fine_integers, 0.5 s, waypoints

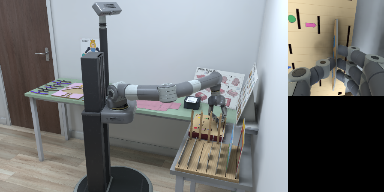R 729 44 86, 18 -5 -98, 95 -24 19, 0, tips 0 -12 175, 30 9 177, 0 9 177, -30 9 177. Base. Camera 380 -1638 858, -9 93 -35, 100 9 0
72890,4402,8604,23511,18371,1740,0,0,-1181,17506,3034,884,17699,0,882,17702,-3034,878,17701,0,0,0

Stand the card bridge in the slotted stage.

73056,4425,7797,23678,18508,1480,0,0,-1317,17494,3034,901,17698,0,898,17700,-3034,897,17703,1,0,-2
